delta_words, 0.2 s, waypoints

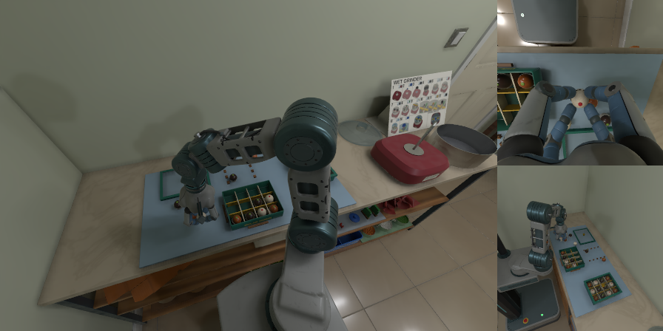R -162 606 339, -7 100 -2, -89 -6 46, 28, tips 0 -23 157, 24 0 157, 0 23 158, -23 0 157. Base. Camera 705, 0 73 69, 100 0 0

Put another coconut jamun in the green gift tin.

R right 50 away 31 tipleft 1 close 15t500503499i496500498m500496498r503500498 B500500500
